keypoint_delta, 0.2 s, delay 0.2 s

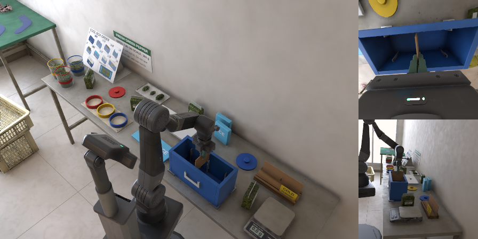R 116 1234 964, 0 100 0, 73 0 -68, 2. Base. Camera 2261, 0 71 70, 100 0 0

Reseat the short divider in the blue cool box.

R500511500503501496496501502 B500500500
